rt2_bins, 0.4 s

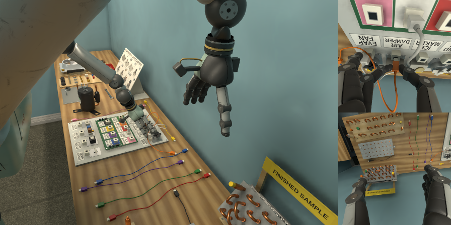R 540 -147 522, 0 0 -100, 0 100 0, 126, tips 0 -75 145, 23 74 147, 0 74 147, -23 74 147. L 559 467 67, 45 2 -89, -6 100 -1, 9, tips 0 17 144, 23 -77 145, 0 -10 144, -23 -84 143. Base. Camera 262 -538 807, 34 78 -53, 92 -38 5

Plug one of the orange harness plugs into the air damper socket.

0 128 128 128 128 128 128 0 128 128 128 128 128 128 128 128 128 128 128 128 128 128 122 129 127 128 255 128 128 128 128 128 128 128 128 128 128 128 128 128 128 128
